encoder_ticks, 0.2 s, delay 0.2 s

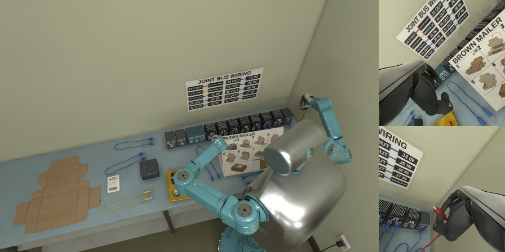R joints -23 39 59 125 37 -82 33, 292 -606 389, 27 -6 -96, 62 -75 22, 2, tips 18 34 106, 19 58 108, 6 45 63. L joints 77 17 -93 99 44 -64 61, 454 -37 293, 0 0 -100, -85 52 0, 16, tips 17 -25 106, 17 -69 108, 6 -44 75. Torso joints 532. Base. Camera -93 548 1492, 51 -37 -78, -64 -77 -5
1782,2492,2714,3471,2464,1112,2425,2,18,34,106,19,58,108,6,45,63,2921,2244,988,3180,2545,1321,2741,16,17,-25,106,17,-69,108,6,-44,75,532,0,0,2048

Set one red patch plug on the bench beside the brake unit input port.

1923,2672,2602,3379,2406,1047,2571,0,19,40,104,20,51,105,6,44,63,2921,2245,989,3180,2546,1321,2741,16,17,-25,106,17,-69,108,5,-44,74,532,0,0,2048
